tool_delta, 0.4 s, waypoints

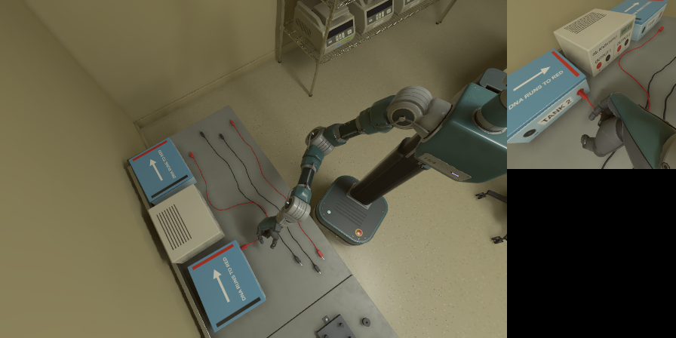R 8 998 91, -4 73 -68, -84 35 42, 18, tips 14 24 124, 15 70 125, 7 43 74, -10 40 66, -22 39 59. Base. Camera 1077, -4 92 38, 100 5 0

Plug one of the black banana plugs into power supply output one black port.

R477452501520490453501t500500500i500500500m500500500r500500500l500500499 B500500500
